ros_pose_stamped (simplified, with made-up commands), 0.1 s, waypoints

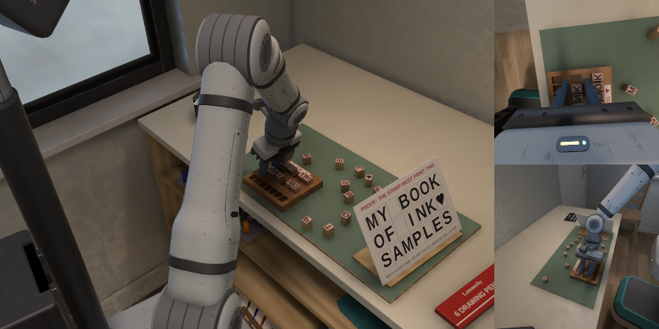R 438 410 46, -5 34 -94, 99 13 0, 30. Camera -80 -481 876, 36 70 -62, 86 -51 -8
pose: {position: {x: 0.4382, y: 0.4104, z: 0.0459}, orientation: {x: -0.649, y: -0.741, z: -0.115, w: 0.131}}
gripper: {position: 0.0299}

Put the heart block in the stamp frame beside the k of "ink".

pose: {position: {x: 0.4393, y: 0.4098, z: 0.0601}, orientation: {x: -0.648, y: -0.741, z: -0.114, w: 0.132}}
